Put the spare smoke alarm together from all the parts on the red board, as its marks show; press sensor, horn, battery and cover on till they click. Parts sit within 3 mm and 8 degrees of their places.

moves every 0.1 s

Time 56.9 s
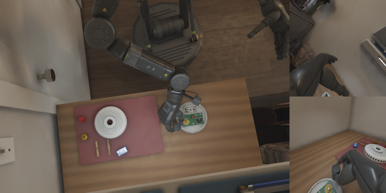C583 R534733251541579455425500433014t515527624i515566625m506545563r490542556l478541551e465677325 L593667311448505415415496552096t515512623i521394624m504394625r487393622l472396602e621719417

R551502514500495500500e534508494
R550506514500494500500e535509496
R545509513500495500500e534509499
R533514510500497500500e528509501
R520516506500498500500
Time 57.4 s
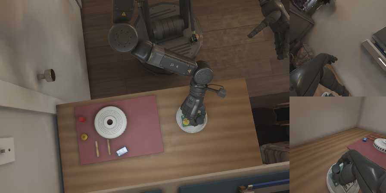C583 R557739257543580458431500428014t515527624i515566625m506545563r490542556l478541551e482681324 L593668311448505415415496552096t515512623i521394624m504394625r487393622l472396602e621719417

R508511503
hold
R499499501
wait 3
R499499501
hold
hold
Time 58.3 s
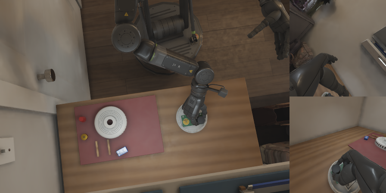C583 R558741257544580458431500427014t515527624i515566625m506545563r490542556l478541551e484683324 L593668311448505415415496552096t515512623i521394624m504394625r487393622l472396602e621719417

hold
R499504503498500500500
R499508504497500500500
R499511504497500500500
R500508501
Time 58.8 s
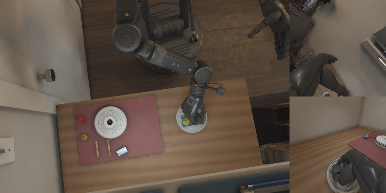C583 R557744258544578456431497427014t515527624i515566625m506545563r490542556l478541551e484685325 L593668311448505415415496552096t515512623i521394624m504394625r487393622l472396602e621719417

R500505501
hold
hold
hold
Rt501505499i501494499
Rt499500500i500499500
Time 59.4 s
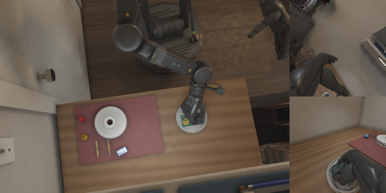C583 R558745258544578456431497427014t516526624i515567625m506545563r490542556l478541551e485686326 L593668311448505415415496552096t515512623i521394624m504394625r487393622l472396602e621719417

R500498501t500499500i500501500
Rt500499500i500502500
Rt500498500i500502500
R499497501t500497500i500503500
R497489502t500495500i500505500m500499504r500499503l500499502
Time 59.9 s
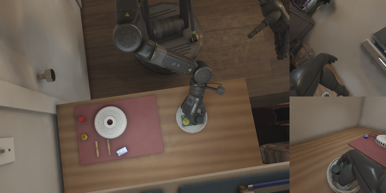C583 R557745258544578456431497427019t515523624i515570626m506545563r490542556l478541551e485686326 L593668311448505415415496552096t515512623i521394624m504394625r487393622l472396602e621719417

R491480503m500499507l500498505
R479474504500501500500m500499507r500497504e475487495
R465475503500502500500m500500506r500499506e465485497
R455480500500503500500m500500504l501500502e458486501
R450487498500503499500l501500502e457489506
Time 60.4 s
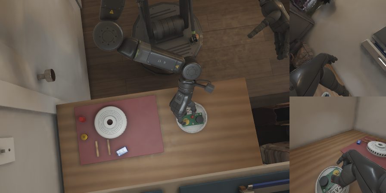C583 R542734258542578454429497430024t515520624i515574626m506543573r490540564l478539557e470680325 L593668311448505415415496552096t515512623i521394624m504394625r487393622l472396602e621719417

R447493496500503499500m500500502r500500502e457490510
R446496495500503499500r500500502l500500502e459489512
R445499495500504499500e461489513
R445499495499504499500e463489515
R446499495499503499500e466488516
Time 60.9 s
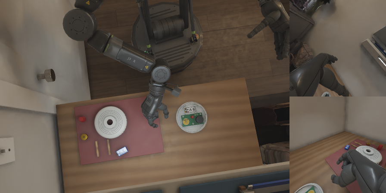C583 R516733256541577452425498434024t515520624i515574626m506543574r490540566l478539559e449674331 L593668311448505415415496552096t515512623i521394624m504394625r487393622l472396602e621719417

R445499494499503500500e467487517
R446499495500503500500e470487517
R446499495500504499500e472487518
R446498495500504499500e475486517
R446500495499504499500e478487517
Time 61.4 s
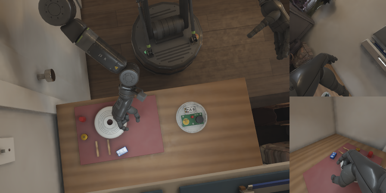C583 R484733252539576448421499439024t515520624i515574626m506543574r490540566l478539559e433667340 L593667311448505415415496552096t515512623i521394624m504394625r487393622l472396602e621719417

R445499494499504500500e480487516
R446498494500503500500
R446499495500503499500
R446499495499504499500
R447501494499504500500
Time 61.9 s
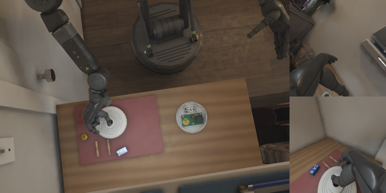C583 R455733248537575445417500444024t515520624i515574626m506543574r490540566l478539559e424661348 L593667312448505415415496552096t515512623i521394624m504394625r487393622l472396602e621719417

R448502493500504500500
R451507492500503500500
R456511490499503499500e502502498
R471516490
R486516491500502500500
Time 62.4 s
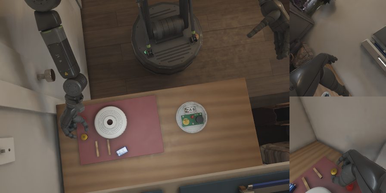C583 R433739243535574443415501448024t515520624i515574626m506543574r490540566l478539559e424662349 L593667312448505415415496552096t515512623i521394624m504394625r487393622l472396602e621719417

R497511495
R500503498
hold
hold
hold
hold
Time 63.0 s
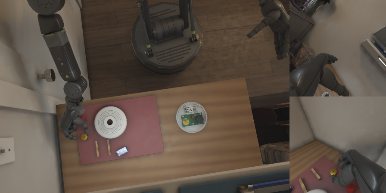C583 R432741242534575443414500449024t515520624i515574626m506543574r490540566l478539559e426664348 L593667312448505415415496552096t515512623i521394624m504394625r487393622l472396602e621719417

hold
R502499500
hold
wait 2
R502502499
R503506497
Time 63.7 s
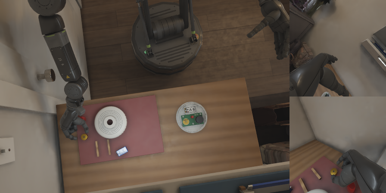C583 R433742242534575443414500449024t515520624i515574626m506543574r490540566l478539559e426664347 L593667312448505415415496552096t515512623i521394624m504394625r487393622l472396602e621719417

R504508496
R503508496500500501500
R504508496
R504507496
R502503498
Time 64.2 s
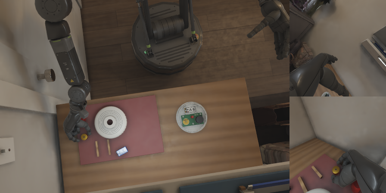C583 R435747239534575443414500449024t515520624i515574626m506543574r490540566l478539559e430669345 L593667312448505415415496552096t515512623i521394624m504394625r487393622l472396602e621719417

hold
R500499501
hold
Rt500502500i500496500
Rt500505500i500494500
R501499500i500494500
Rt500504500i500494500
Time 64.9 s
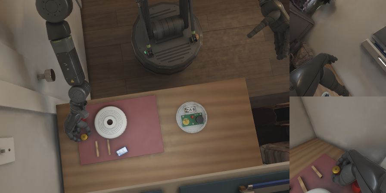C583 R434747239534575443414500449018t515523624i515569626m506543574r490540566l478539559e430669344 L593667312448505415415496552096t515512623i521394624m504394625r487393622l472396602e621719417

R501499501t500503500i500494500
R501499501t500503500i500494500
Rt500503500i501494500
Rt500502500i501496499
R501497501t500507498i501492497m500500498r500501498l501500499
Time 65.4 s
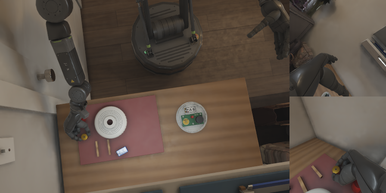C583 R434747239534575443414500449014t515525625i516564626m506543574r490540566l478539559e430669344 L593667312448505415415496552096t515512623i521394624m504394625r487393622l472396602e621719417

R501488501t500512497i501489496m500500497r500500497l501500497
R503477501500499500500t501512497
R514469502500496500500t501512497i501489497m500500497r500500497
R527468504500494500500m500500497r500500497l501500498
R539474505499491500500m500500497l501501498e493485503
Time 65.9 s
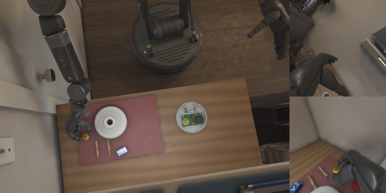C583 R440736240536575445417500445012t515526624i515563625m506543570r490540562l479539556e426663347 L593667312448505415415496552096t515512623i521394624m504394625r487393622l472396602e621719417

R547483506500489500500i502489497m500500497r500500497l500501498
R552491507500488500500
R554497507500487500500m500500497r500501497l500500498
R554499507500487500500
R554499507500487500500m500500497r500501498l500501498
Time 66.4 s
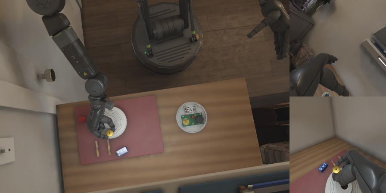C583 R466732244547575453430499429012t515526624i516563626m507544566r490541558l479540553e427662345 L593667312448505415415496552096t515512623i521394624m504394625r487393622l472396602e621719417

R555499508500487500500e510502489
R554499507500487500500m500501498r499501498
R554498506500487500500
R555499507500487500500
R555499507500487500500m500501499r500502499l500501499
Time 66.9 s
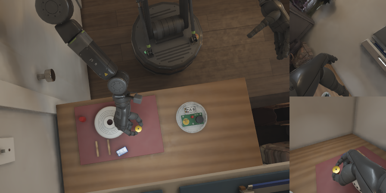C583 R495732248556575466449499414013t515526624i516563626m507545563r490542556l478541551e433665339 L593667311448505415415496552096t515512623i521394624m504394625r487393622l472396602e621719417

R554499507500487500500e518505485
R554499508500487499500e520504484
R555499508500487500500e522504484
R553500507500487500500e524505484
R552502506500488500500e526505484
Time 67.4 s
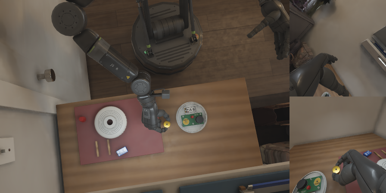C583 R524732252563575480470500405013t515526624i516563626m507545563r490543556l478542551e444667331 L593667311448505415415496552096t515512623i521394624m504394625r487393622l472396602e621719417

R549508506500489500500e528508486
R544514506500490500500e529510488
R531519505500493500500
R517519503500496500500
R506512502t502511498
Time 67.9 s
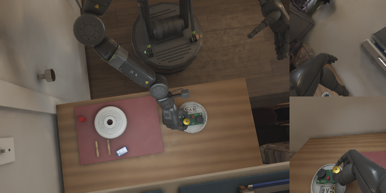C583 R543740255565575490485500401013t515526624i516563626m507545563r490543556l478542551e457673326 L593668311448505415415496552096t515512623i521394624m504394625r487393622l472396602e621719417

hold
R500499501499500500500
R500498501
hold
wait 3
R499498501
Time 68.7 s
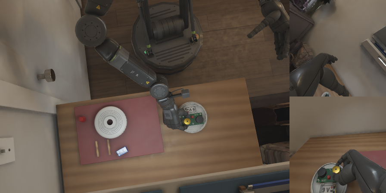C583 R543741255565575490485499401013t516526624i516563626m507545563r490543556l478542551e458674326 L593667311448505415415496552096t515512623i521394624m504394625r487393622l472396602e621719417

hold
hold
hold
R501503501501500500500
R501508500
R501510500501500500500
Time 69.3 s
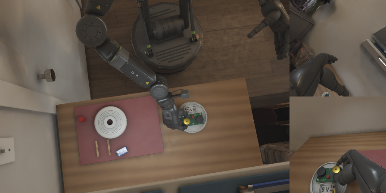C583 R543743255565575491485500401013t516526624i516563626m507545563r490543556l478542551e458675326 L593667311448505415415496552096t515512623i521394624m504394625r487393622l472396602e621719417

R501509501
hold
hold
hold
R500499501
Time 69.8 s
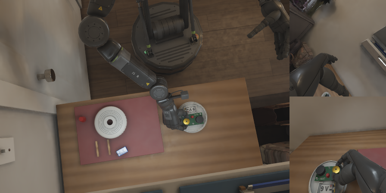C583 R543746255566575491485501401013t516526624i516563626m507545563r490543556l478542551e459676327 L593667311448505415415496552096t515512623i521394624m504394625r487393622l472396602e621719417

Rt501509498i501492498
R500498501t500503499i500497499
Rt500499500i500501500
Rt500499500i500501500
Rt500498500i500502500
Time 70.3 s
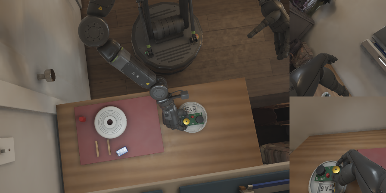C583 R543746255566575491485501401015t516525624i515565626m507545563r490543556l478542551e459676327 L593667311448505415415496552096t515512623i521394624m504394625r487393622l472396602e621719417

Rt500498500i500502500
R500497501t500494500i500507500m500499502r500499501l500499501
R500490502500500502500i500508500m500499505r500499502l501497503
R500484503500500504500t500497500m500499506r500498506l501497504
R504483505500500508500m500500506r500499504l501498505
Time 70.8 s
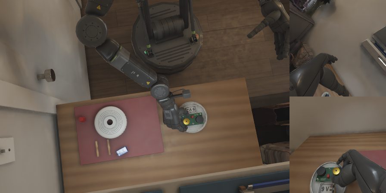C583 R543742255564577491485501401024t516519624i515573626m507544567r490542558l478540553e458673326 L593667311448505415415496552096t515512623i521394624m504394625r487393622l472396602e621719417

R509487508500500512500t499500500m500500506r500497504e508482489
R515490510499500515500m500499505r500499505e516483487
R516494511499500517500l500500502
R517496511499500517500
R517498510500501517500r500500502l500500502
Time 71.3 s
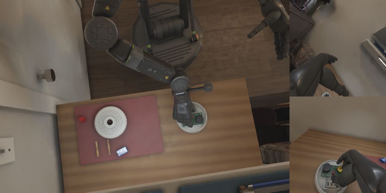C583 R549739260539592489485495401024t515519624i515574626m507543574r490540565l478539558e466666320 L593667311448505415415496552096t515512623i521394624m504394625r487393622l472396602e621719417

R517498510500501517500r500500501
R516499510499501517500l501500502
R516499510499501516500
R515501509500501515500e534495495
R512502507500501512500
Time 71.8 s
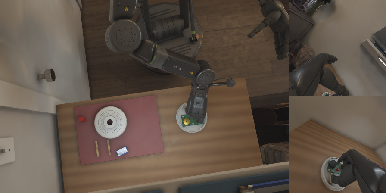C583 R557740265511599489486490402024t515519624i515574626m507543574r490540566l479539560e483664316 L593667311448505415415496552096t515512623i521394624m504394625r487393622l472396602e621719417

R508504505499501508500
R503509505499501504500
R500512504
R498515503
R497519504
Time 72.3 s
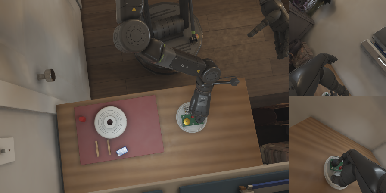C583 R558743266506599485485486402025t515519624i515574625m507543574r490540566l479539560e489666317 L593667312448504415415496552096t515512623i521394624m504394625r487393622l472396602e621719417

R497519504502500501500
R497517503i499499500
R497510501
R498503500i499497500
R498499499i500496501e499494498
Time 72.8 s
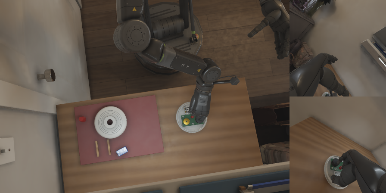C583 R558743266505599486486487402025t515519624i515575625m507543574r490540566l479539560e489667317 L593668312448505415415496552096t515512623i521394624m504394625r487393622l472396602e621719417

R499495499
R499492500
R499489501
Ri500501500
R500496501
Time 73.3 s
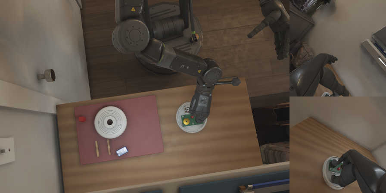C583 R558740266505599488485489402024t515519624i515573626m507543574r490540566l479539560e489664316 L593667311448505415415496552096t515512623i521394624m504394625r487393622l472396602e621719417

hold
hold
R495494500500501499500
R488491499500502499500
R478494497500504500500
R473501496500505500500
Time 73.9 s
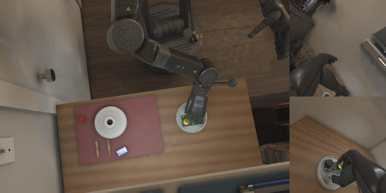C583 R553738265505599488482489402024t515519624i515574626m507543574r490540566l479539560e485663316 L593667311448505415415496552096t515512623i521394624m504394625r487393622l472396602e621719417

R478508497500504500500
R488513499500502500500e496504502
R496515501500501500500e503504501
R499515502e503507502
R499515504e501510503
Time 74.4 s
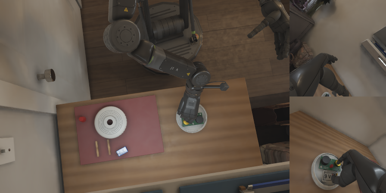C583 R547743263505599487478488403024t515519624i515573626m507543574r490540566l479539560e482665317 L593668311448505415415496552096t515512623i521394624m504394625r487393622l472396602e621719417

R498518505i500501500e502510503
R497518504
hold
R498510501i501498500
R499503500i501497500
